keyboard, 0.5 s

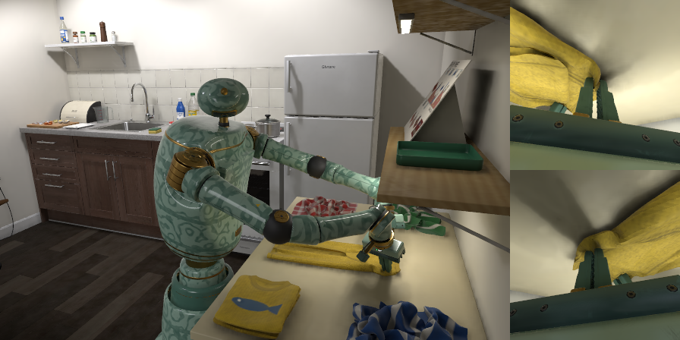R 398 613 1024, 29 90 31, -73 -1 69, 2. L 443 613 1125, 6 91 -42, 99 -2 11, 8. Base. Camera 1392, -1 27 96, 100 2 0

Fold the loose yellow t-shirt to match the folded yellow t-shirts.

R> d8 r17 s9 k1 e1 l2 z50
